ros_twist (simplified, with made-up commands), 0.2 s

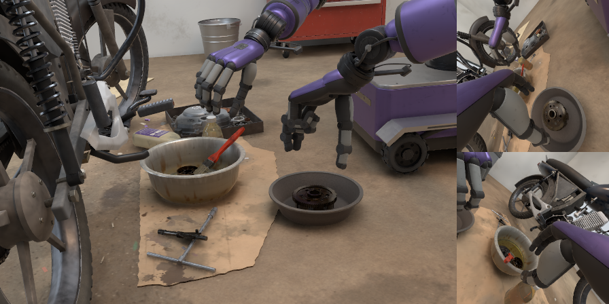R 820 85 216, 35 15 -93, 65 67 35, 73, tips 26 32 218, 36 132 219, 7 131 219, -22 133 213, -48 136 191. L 601 410 174, 19 12 -98, -54 84 0, 150, tips 26 6 217, 41 -170 219, 11 -171 219, -17 -70 115, -37 -68 104. Camera 928 1676 701, -6 -93 -37, -99 9 -6

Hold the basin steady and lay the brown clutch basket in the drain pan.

right_twist: {linear: {x: 0.072, y: 0.054, z: 0.133}, angular: {x: -0.02, y: -0.01, z: 0.04}}
right_gripper: {position: 0.073}
right_thumb: {thumb_x: 0.000, thumb_y: 0.000, thumb_z: 0.000}
right_index: {index_x: 0.000, index_y: 0.000, index_z: 0.000}
right_middle: {middle_x: 0.000, middle_y: 0.000, middle_z: 0.000}
right_ring: {ring_x: 0.000, ring_y: 0.000, ring_z: 0.000}
right_little: {little_x: 0.000, little_y: 0.000, little_z: 0.000}
left_twist: {linear: {x: 0.000, y: 0.003, z: 0.062}, angular: {x: 0.00, y: 0.00, z: 0.00}}
left_gripper: {position: 0.150}
left_thumb: {thumb_x: 0.000, thumb_y: 0.000, thumb_z: 0.000}
left_index: {index_x: 0.000, index_y: 0.000, index_z: 0.000}
left_middle: {middle_x: 0.000, middle_y: 0.000, middle_z: 0.000}
left_ring: {ring_x: 0.000, ring_y: 0.000, ring_z: 0.000}
left_little: {little_x: 0.000, little_y: 0.000, little_z: 0.000}
